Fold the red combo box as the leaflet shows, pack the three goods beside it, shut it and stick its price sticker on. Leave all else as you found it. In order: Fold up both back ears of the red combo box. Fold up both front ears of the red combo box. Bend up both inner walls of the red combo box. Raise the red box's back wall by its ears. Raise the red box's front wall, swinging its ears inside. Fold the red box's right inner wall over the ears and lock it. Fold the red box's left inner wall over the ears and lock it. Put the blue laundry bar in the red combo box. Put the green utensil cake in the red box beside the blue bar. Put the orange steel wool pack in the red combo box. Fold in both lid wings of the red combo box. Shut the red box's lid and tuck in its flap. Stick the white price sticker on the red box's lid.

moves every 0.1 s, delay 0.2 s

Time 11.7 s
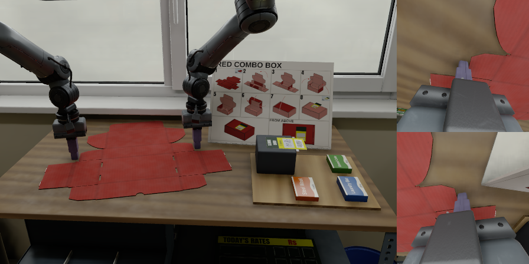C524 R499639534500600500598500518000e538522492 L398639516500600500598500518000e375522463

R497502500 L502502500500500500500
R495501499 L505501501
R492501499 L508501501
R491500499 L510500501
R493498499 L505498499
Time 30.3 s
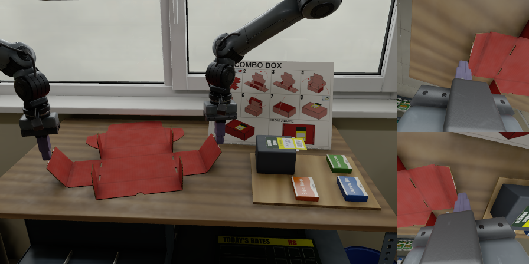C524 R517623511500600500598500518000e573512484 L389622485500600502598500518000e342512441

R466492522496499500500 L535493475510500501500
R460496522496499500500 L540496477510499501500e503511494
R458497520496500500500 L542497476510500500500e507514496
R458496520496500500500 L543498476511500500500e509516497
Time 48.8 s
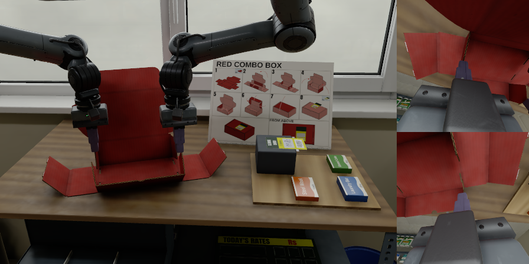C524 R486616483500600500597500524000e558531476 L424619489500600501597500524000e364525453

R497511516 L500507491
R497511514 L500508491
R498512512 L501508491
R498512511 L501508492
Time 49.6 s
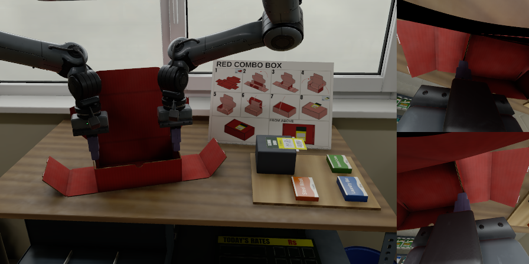C524 R483622496500600500597500523000e552531479 L426623483500600500597500523000e364527450

Re500499501 L499501498
L499497498500500500524
L500495498
L500495500e500496505
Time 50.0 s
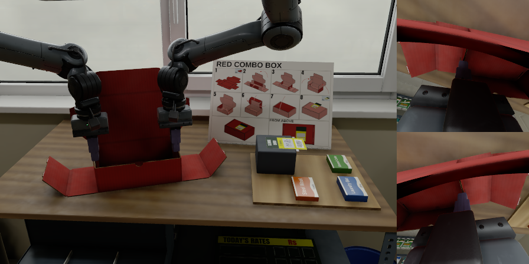C524 R483623497500600500597500524000e552531480 L426623483500600500597500523000e363527450

L500497500
hold
hold
L500502499
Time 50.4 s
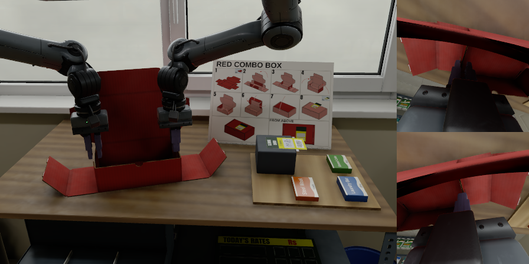C524 R483623497500600500597500524000e552531480 L426621483500600501597500523022e363526451

L499507499
L499512499
L500519499
L500524499
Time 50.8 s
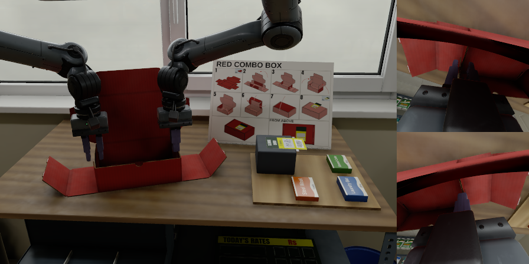C524 R483623497500600500597500524000e552531480 L425624483500600500597500523024e363527450

L500526499
L500524499500500500476
L500518499
L500512499
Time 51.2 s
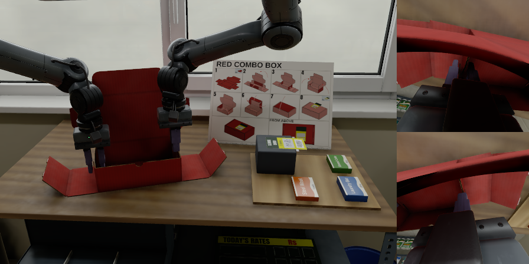C524 R483623497500600500597500524000e552531480 L426634483500600500597500523024e366530449

L500506500
L499503500
L499502500
R502505498500500500540 L499503500
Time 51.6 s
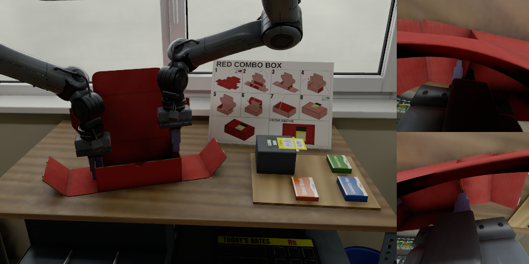C524 R483623497500600500597500524000e552531480 L426638483500600500597500523007e368532449

R503496499499500501540 L499504500
R505485499499500503540 L499506500
R513478502499500506540 L499507499
R524479505498500509540 L499508499
R537488507497501512540 L500509499
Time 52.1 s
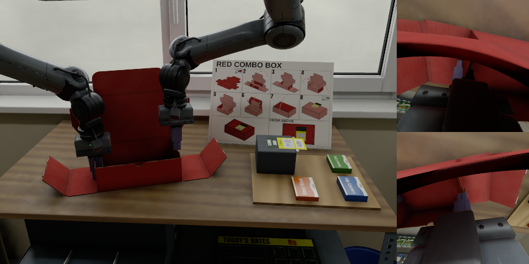C524 R484620496498600499597502524008e555530480 L426638483500600500597500523007e369532449

R546497509497500514528
R550503509497500515500 L499508499
R547507510496500516500
R532521507496500518500e520490484
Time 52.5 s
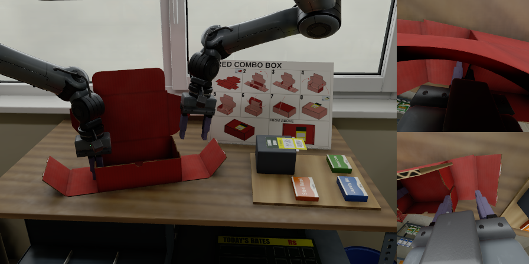C524 R499614500481598495595520523064e575522474 L426638483500600501597500523007e369532448

R515534503497500518500
R497537498498500513500
R485532496499500506500
R487519497500500502500
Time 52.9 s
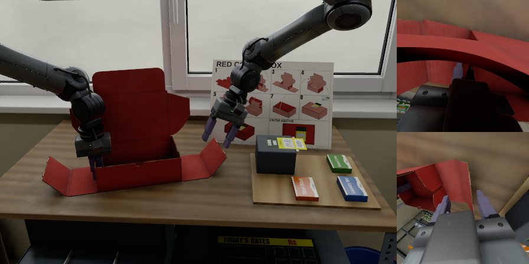C524 R513623504456589489587545521064e585518467 L426638483500600500597500523007e369532449

R496506498
hold
hold
hold
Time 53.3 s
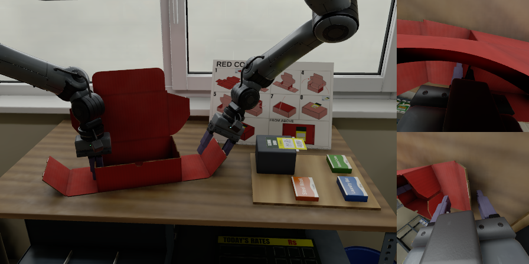C524 R508632502451586488584550521064e579524467 L426638483500600500597500523007e369532449

hold
hold
R501500499
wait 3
R490503498
R480505495
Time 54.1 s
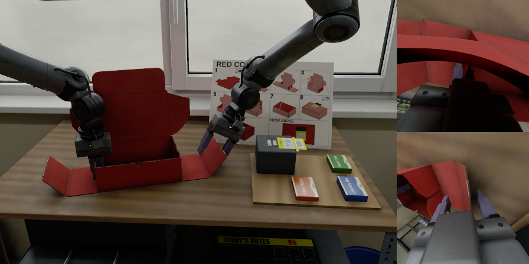C524 R508632502451587488584550521064e579524466 L426638483500600500597500523007e369532449

R477504494
R482502496
R485501497
R489501497500500500503
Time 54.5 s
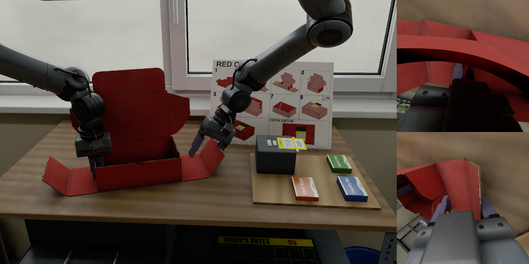C524 R501634500451587488584550520064e576526467 L426638483500600500597500523007e369532449

R492498498
R492494498499500502508
R491488497499500503500
R492483498499500503504
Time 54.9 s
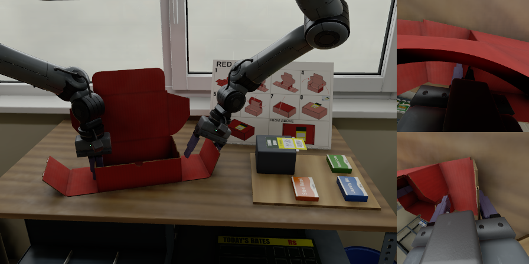C524 R498633500452587489585549520070e575528467 L426638483500600500597500523007e369532449

R488479497499500506500
R486477496499500508500
R482477495498499509500e506494501
R479478495498499508500
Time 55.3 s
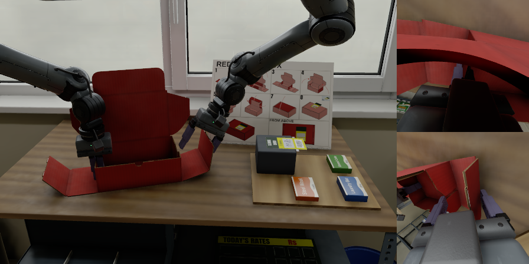C524 R496625499449585488583553519081e577526466 L426638483500600500597500523007e369532449

R476482494499500507500
R478486495499500506500
R491493497
R506501500500499503486
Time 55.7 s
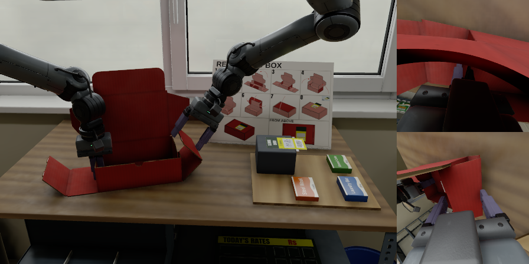C524 R489616498442581487579559518080e580523467 L426638483500600500597500523007e369532449

R520514503
R526526505
R520532504
R511532502
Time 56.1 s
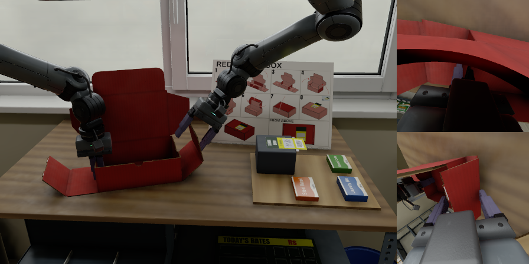C524 R494619499441579486577561519069e581523466 L426638483500600500597500523007e369532449

R502524499
R497514498500501500514
R492505498500501501500
R488498497499500502528
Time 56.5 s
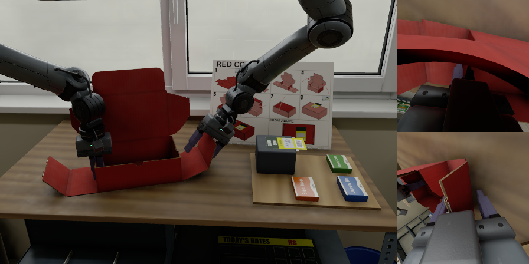C524 R498631500440579486576562519066e576527466 L426638483500600500597500523007e369532449

R487486496499500504500
R488475497499500506500
R488471497498500509500
R485471497497500512500
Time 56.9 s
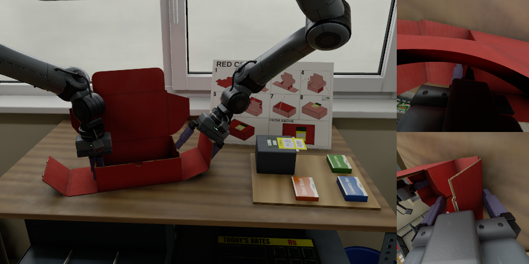C524 R493627498436575485573566518094e575528466 L426638483500600500597500523007e369532449

R485476496497500513500e504497499
R486482497497500514500
R486486497498500513500
R485489496498500511500
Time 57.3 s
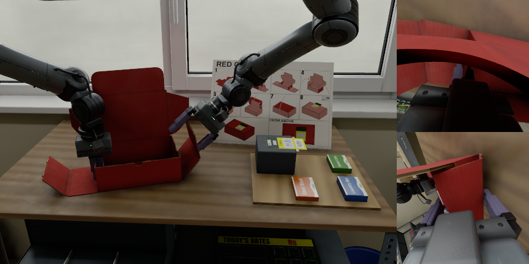C524 R487616497424563482561578514094e579526464 L426638483501600501597499523007e369532449

R485493497498500509500
R487497497499500506484
R491500498499500503500
R495502498499500501468
